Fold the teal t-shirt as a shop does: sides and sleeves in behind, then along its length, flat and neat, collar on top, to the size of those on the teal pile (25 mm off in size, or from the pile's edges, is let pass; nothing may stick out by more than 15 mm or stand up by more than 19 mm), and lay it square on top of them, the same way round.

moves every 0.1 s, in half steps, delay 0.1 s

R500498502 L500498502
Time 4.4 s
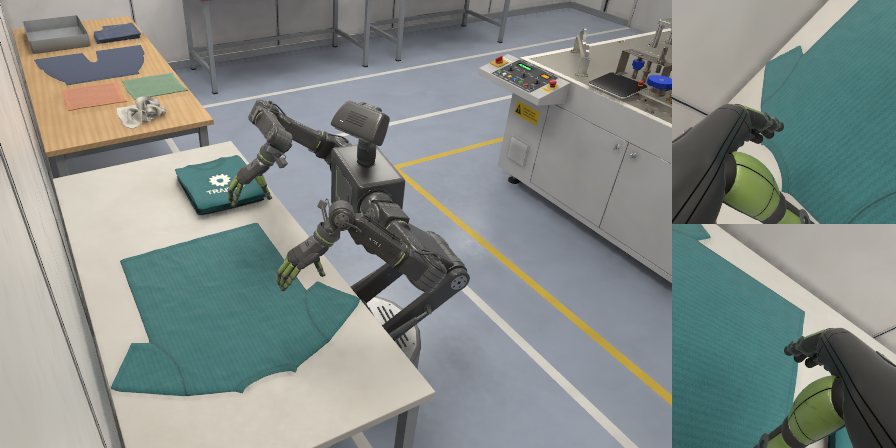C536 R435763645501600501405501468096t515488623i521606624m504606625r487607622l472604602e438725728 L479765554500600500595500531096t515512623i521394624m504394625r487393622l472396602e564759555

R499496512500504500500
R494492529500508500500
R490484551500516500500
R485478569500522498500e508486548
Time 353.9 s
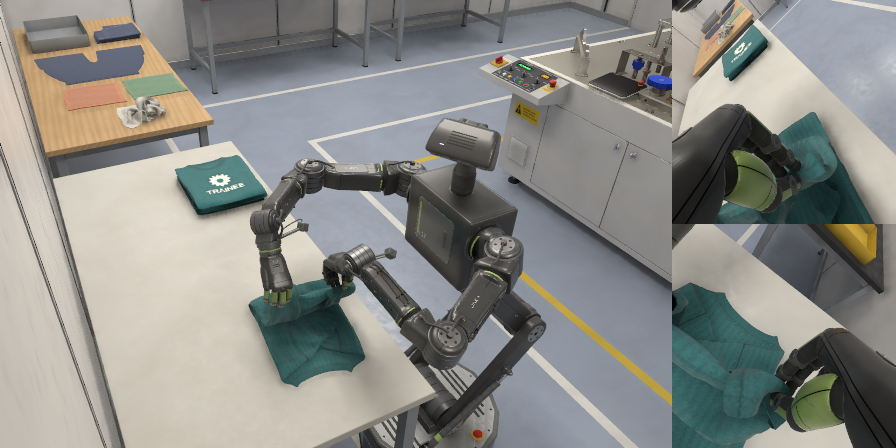C536 R466777543493599512539514409001t516541623i522557626m505556625r488551621l472553609e482729630 L508778562494599511538513409001t515467625i522452625m503451625r487453621l472451610e565750480

R500522474510502505500 L505520463513502507500
R502526472512502505500 L507524461513502507500
R502528474511502507500 L507524463510502505500
R504528476509502507500 L507526465508502505500
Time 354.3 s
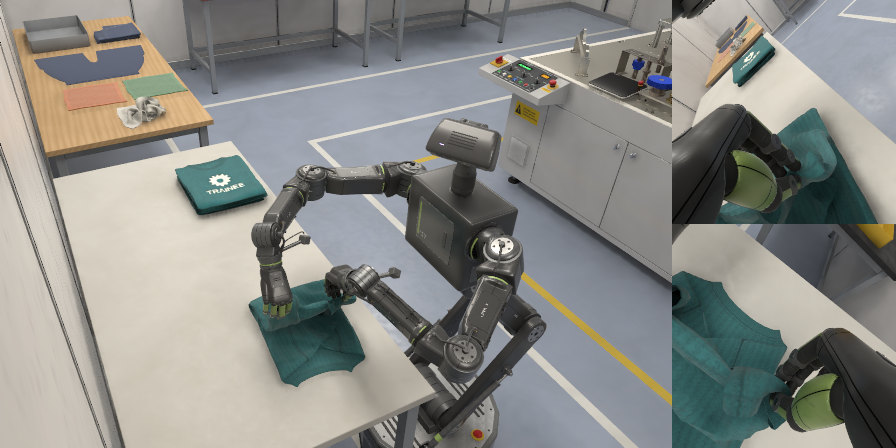C536 R466782538490597520537523410001t516541623i522557626m505556625r488551621l472553609e484729621 L509783555489597520536523410001t515467625i522452625m503451625r487453621l472451610e574757476

R504530476508500505500 L508528469508500505500
R502528476508500503500 L508530471508500503500
R504528478508500503500 L506530471508500503500
R504530480506500506500 L506530471506500504500
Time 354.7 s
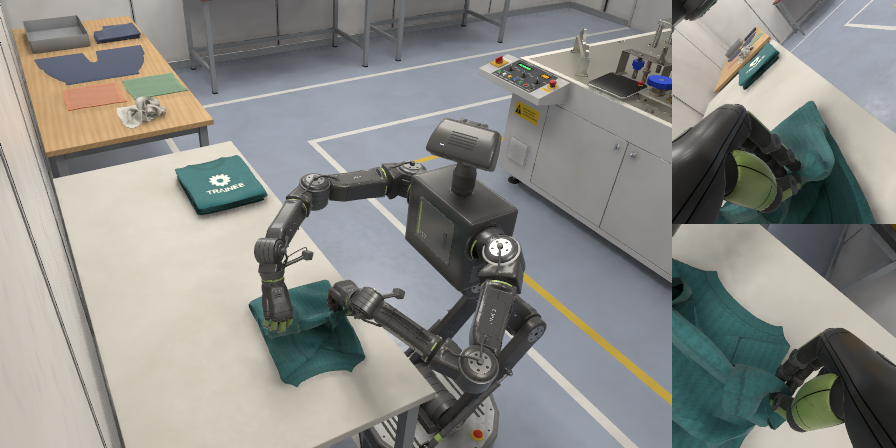C536 R466789532486595527535530411001t516540623i522557626m505556625r488551621l472553609e487731611 L510789548486595527535530411001t515467625i523452625m503451625r487453621l472451610e583762473

R504532480506500506500 L508532473506500504500
R505534482506500504500 L508534475506500504500
R507534481506500504500 L506534477506502504500
R507534481506500504500 L506534477506502504500
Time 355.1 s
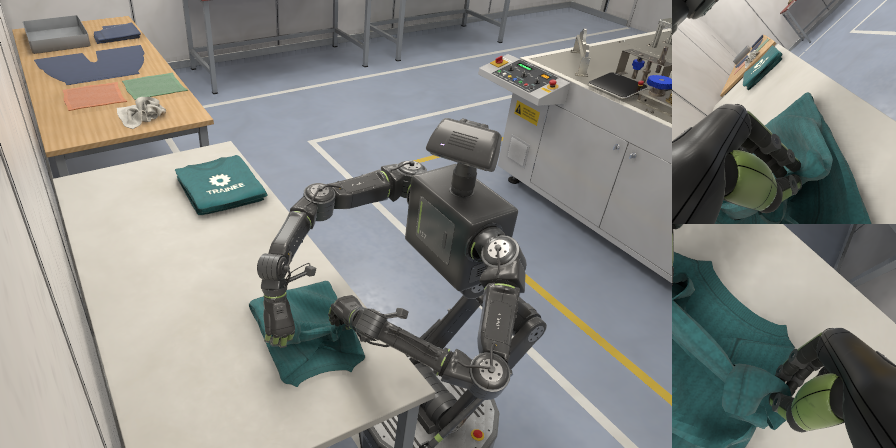C536 R467797528483593532534536413001t516540623i522556626m505556625r488551621l472553609e490735603 L511797542483593532534536413000t515467624i523452625m503451625r487453621l472451610e591767472

R505534484504500504500 L506534479506500504500e522514500
R503528490504500504500 L507528485
R504520494e516524477 L505520492502500502500
R504508498e509518485 L502510498
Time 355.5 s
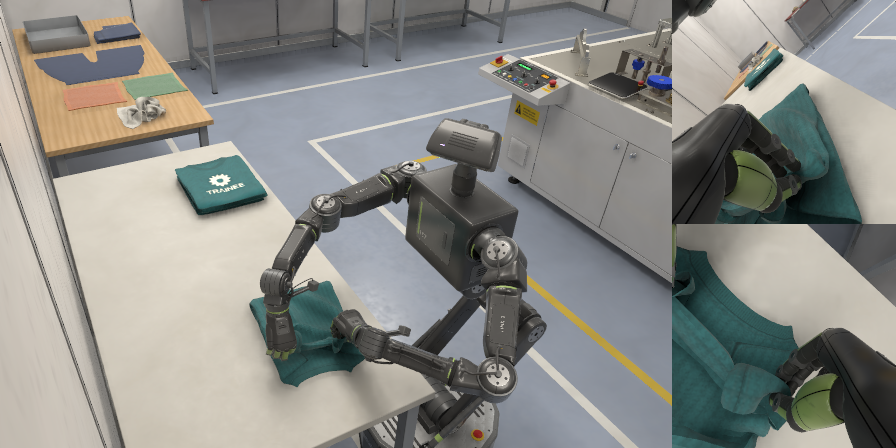C536 R468804524481591536533540415001t516540623i522556626m505556625r488551621l472553609e495739595 L513804537481592535533540414000t515467624i523452625m503451625r487453621l472451610e596770473

Re504508494
hold
R502496504500500500500 L500496504500500500500
hold
hold
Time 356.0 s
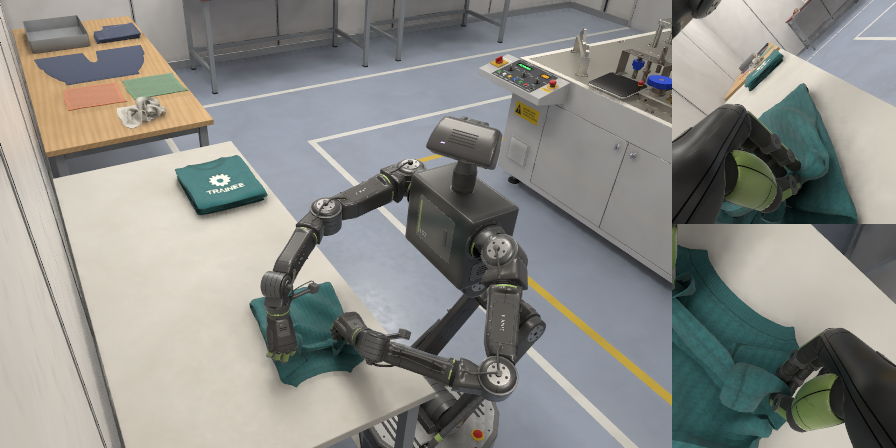C536 R468805524481591536533540415001t516540623i522556626m505556625r488551621l472553609e496741594 L513805537481591536533540415000t515467624i523452625m503451625r487453621l472451610e597770473

R500498504
L498496504
hold
R500498504 L500498504
hold
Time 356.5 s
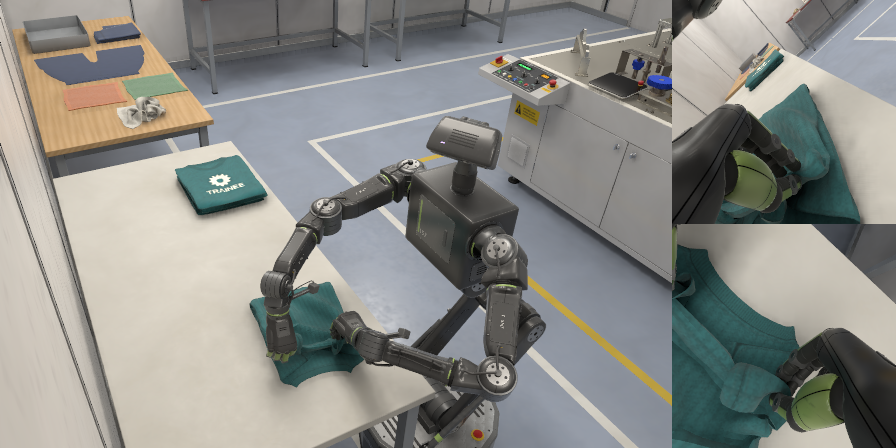C536 R468805524481591536533540415001t516540623i522556626m505556625r488551621l472553609e496741594 L512804537481591536533540415000t515467624i523452625m503451625r487453621l472451610e596770473

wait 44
R504498500 L502498502
R506498496 L502500502
R507502491 L504502500
R507504489502500500500 L504504500
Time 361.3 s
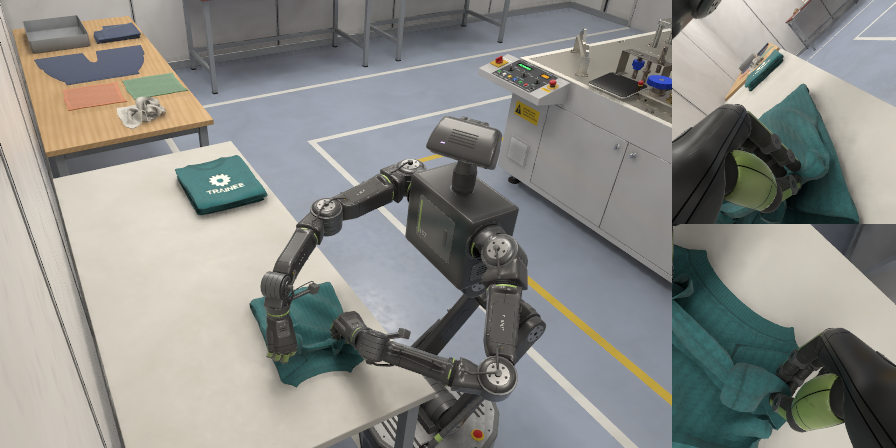C536 R469805523481591536533540415001t516540623i522556626m505556625r488551621l472553609e496741594 L512805537481591536533540415000t515467624i523452625m503451625r487453621l472451610e596770473

R509504489 L502504500
R509504489 L502506500
R507506489 L502506502502500500500
R507506489 L502506502
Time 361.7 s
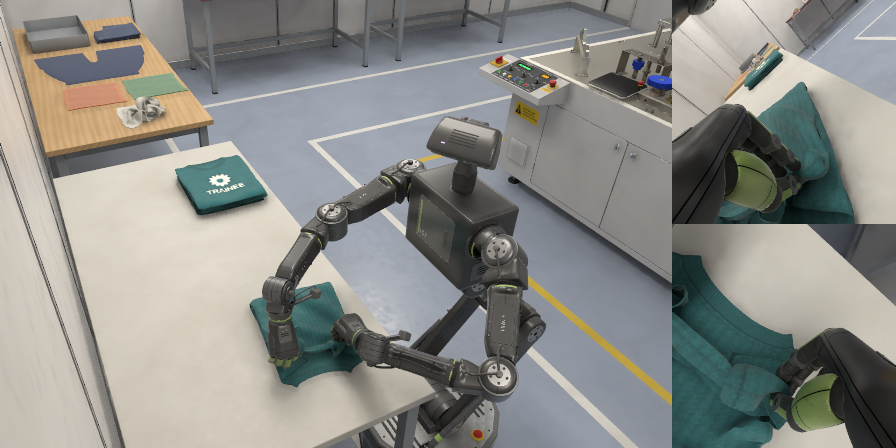C536 R470806520481591537533541415001t516540623i522556626m505556625r488551621l472553609e500742589 L513806537481591536533540415000t515467624i523452625m503451625r487453621l472451610e597771473

R507504491 L502506500
R506504496
R504500500 L500500502
hold
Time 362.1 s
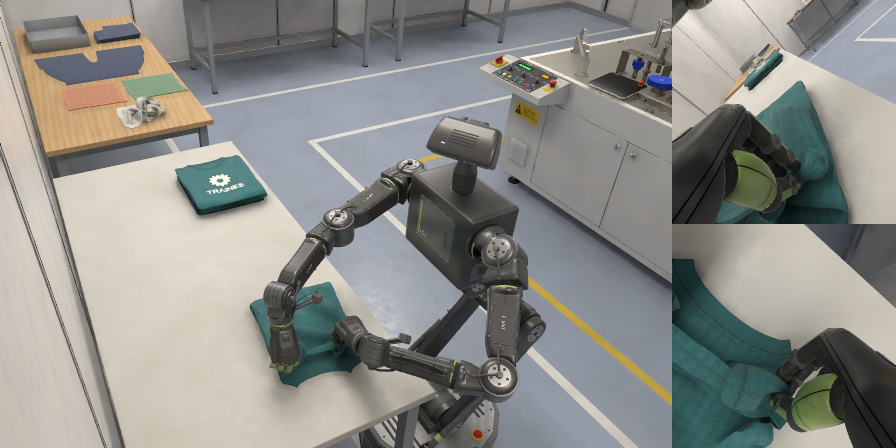C536 R471808517481591537533541415001t516540623i522556626m505556625r488551621l472553609e505743584 L513808537481591537533541415000t515467624i523452625m503451625r487453621l472451610e598772474

hold
hold
R502498504
L502498502
L502500502
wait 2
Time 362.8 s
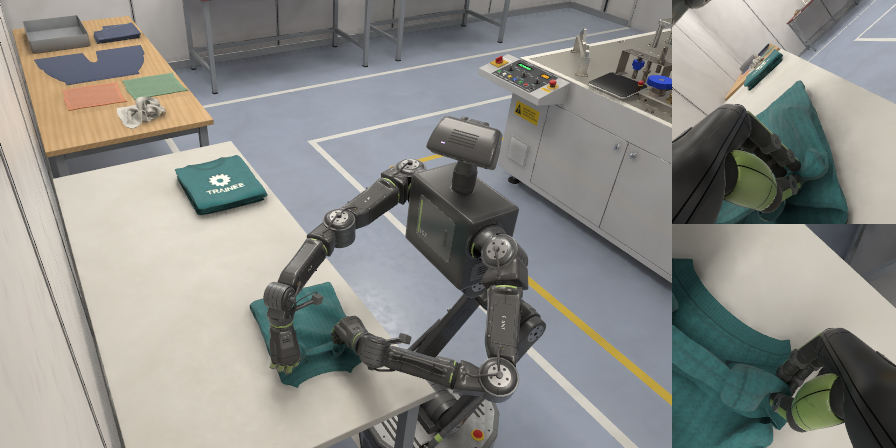C536 R471808517481591537533541415001t516540623i522556626m505556625r488551621l472553609e505744584 L513808537481591537533541415000t515467624i523452625m503451625r487453621l472451610e598772474

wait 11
R504498504 L502496500498500500500
R504498504498500500500t501512495i499493497m500499499r499504501l499504501 L502496498496500498500t501486496i498505498m501500499r500496501l499495501
R504496502492500499500t500494500i499507500m499511501r499513501l498514501 L502496498492500497500t500501499i500488502m500487501r499485502l497484502
R502494502488500495500t499478501i499519500m499518501r500523501l499521501 L502494498488500495500t500515500i500474501m500476501r500476501l499472500
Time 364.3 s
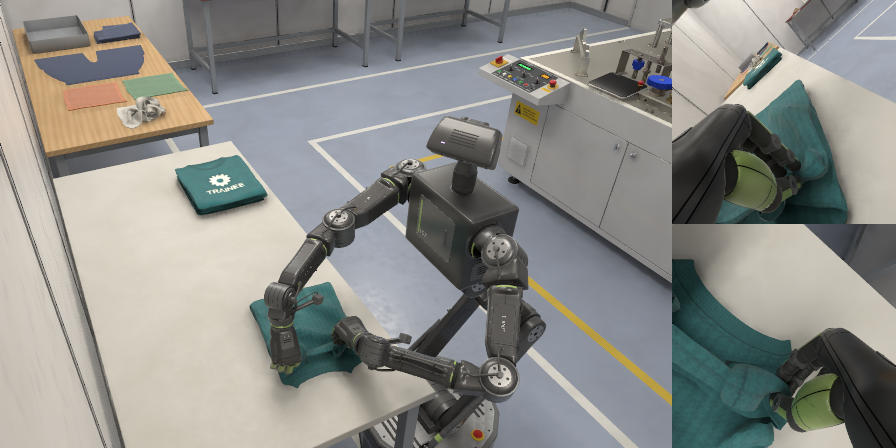C536 R471808517481591536533541415001t516540623i522557626m505556625r488552622l472554610e505744584 L513808536482592536533540415001t515467624i522451625m503450625r487452622l472450610e598771474

R500492504483500491500t499474502i500521500m500521501r500524500l501522499 L500494500483498493500t500521501i500473501m500474500r500476500l501477499
R502494506481500491500t499480501i500516500m500514500 L500494502481498491500t500517500i499482498m501483499r501486499
R500494506479500492500i500507500r500507499l501509499 L500494504481500489500t500508500i499491499m501492499r501490499l502492499
R500494506479500490500i500502500 L500496506479500488500l501495499
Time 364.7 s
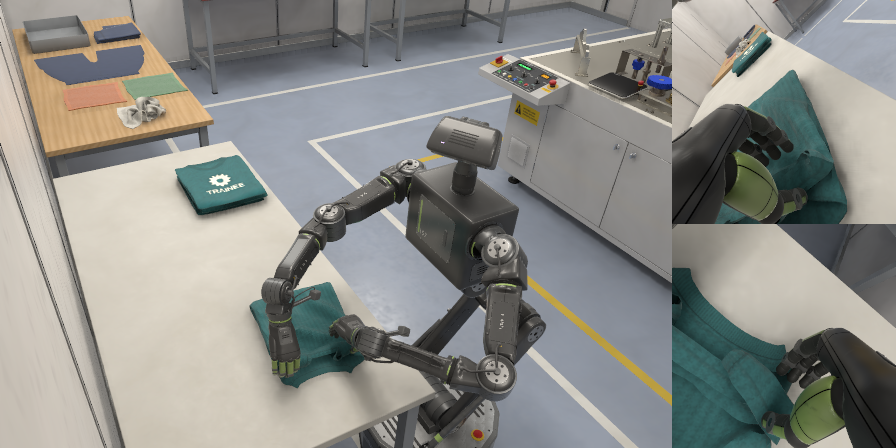C536 R472807516486596526535529411046t515517625i521578626m504578626r487578622l472578610e498744593 L513807535486596525536528411044t515483625i522425626m504423626r487426622l471423610e595768472

R500494506479500488500 L498494506479500490500
R498496506479500490500 L498494506479500490500
R498496506479500490500 L500496504479500490500
R501498508481500491500 L500496504481500491500
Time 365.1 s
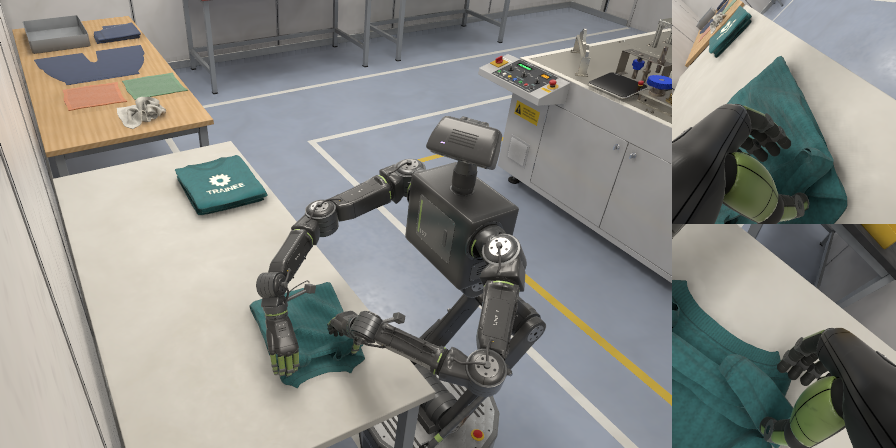C536 R472807516494599510537512408051t515514624i521580626m504580625r487580622l472582610e492747601 L513807535495599510537511408050t515486625i521421626m504421625r488420622l472418609e588764473

R500498506488500495500 L500498504488500495500
hold
hold
hold
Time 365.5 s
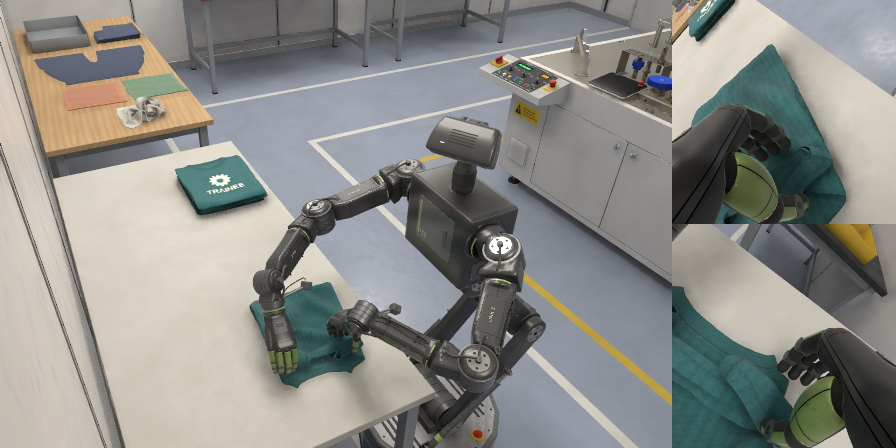C536 R471807517499600501537502407051t515514624i521580626m504580625r487580622l472582610e490750606 L513807535499600501538501407050t515486625i521421626m504421625r488420622l472418609e584761473

hold
hold
R503494508498500498500 L498496504
R505492514496500496500 L496494506496500498500
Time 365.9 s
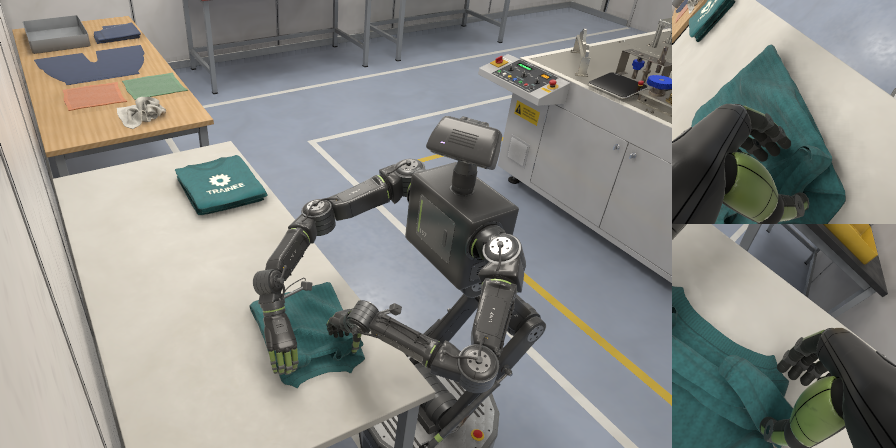C536 R472807517499600501537502407051t515514624i521580626m504580625r487580622l472582610e490750606 L513807535499600501537501407050t515486625i521421626m504421625r488420622l472418609e584762473

R507490519492500497500 L495492508492500497500
R508488523488500495500 L495492510490500495500
R508490527487500493500 L495492510489500493500
R510494527485500491500 L495494508489500493500
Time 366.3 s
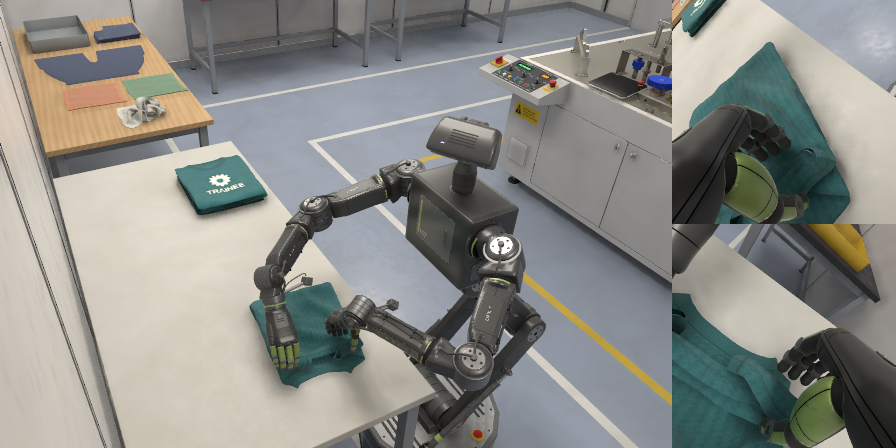C536 R473805520502600495537495407051t515514624i521580626m504580625r487580622l472582610e488751613 L512806536502600496537496407050t515486625i521421626m504421625r488420622l472418609e580760474

R512498527485500493500 L494498506490500495500
R512500525487500493500 L496500506490500497500e477486508
R514504523487498493500 L498502506490500495500
R514508521485498493500 L498506504488500495500
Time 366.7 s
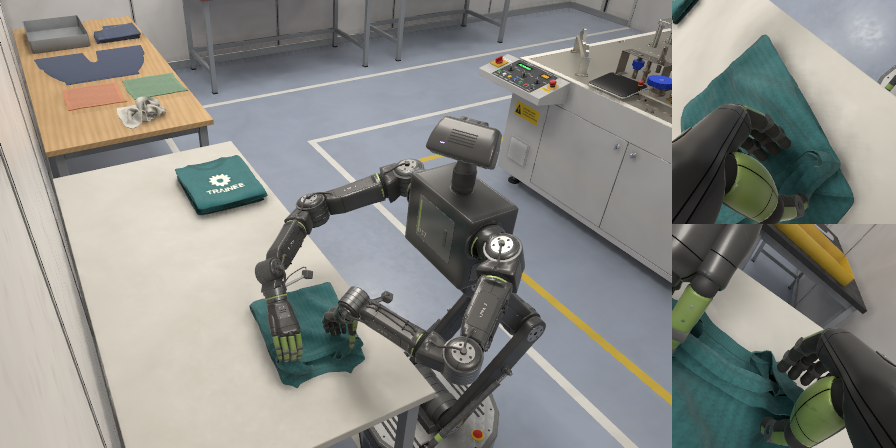C536 R475805525508599485536484408051t515514624i521580626m504580625r487580622l472582610e486756623 L511806537506599489537487408050t515486625i521421626m504421625r488420622l472418609e575758476

R507514517487500493500 L498510502488500495500
R503518510487500493500 L498512502490500495500
R504518502490500495500 L500512498490500495500
R506514496492500497500 L503510492492500495500
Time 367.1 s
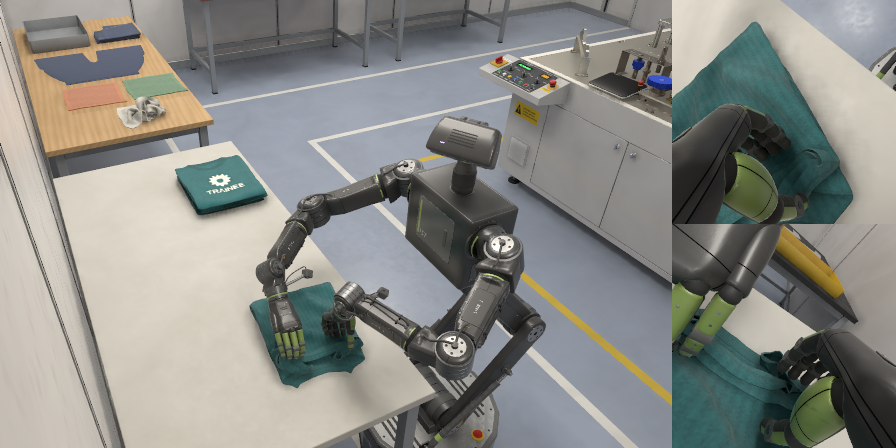C536 R477808528513596475536472411051t515514624i521580626m504580625r487580622l472582610e486762630 L511808537511597480536478409050t515486625i521421626m504421625r488420622l472418609e571757478

R507506487 L509506485
R510500479498500498500 L511502481498500500500
R512498475 L511498481
R512498477 L511498481
